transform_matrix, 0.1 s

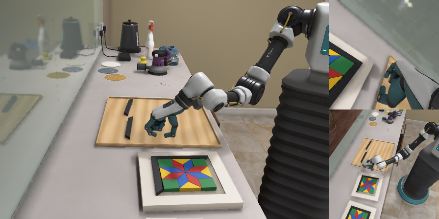R 586 -414 48, 4 -7 -100, 60 -80 8, 13, tips 17 26 106, 17 65 107, 6 44 73, -10 40 65, -21 39 59. Base. Camera 1392 95 548, -79 -48 -38, -54 84 6
matrix: 0.799 0.600 0.045 0.586 0.601 -0.796 -0.073 -0.414 -0.008 0.085 -0.996 0.048; gripper: 0.013; thumb: 0.017 0.026 0.106; index: 0.017 0.065 0.107; middle: 0.006 0.044 0.073; ring: -0.010 0.040 0.065; little: -0.021 0.039 0.059
base: 0.000 0.000 0.000

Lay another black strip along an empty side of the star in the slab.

matrix: 0.809 0.587 0.028 0.568 0.588 -0.808 -0.049 -0.469 -0.006 0.056 -0.998 0.048; gripper: 0.014; index: 0.017 0.066 0.107; middle: 0.006 0.044 0.074; ring: -0.010 0.040 0.066; little: -0.021 0.039 0.060
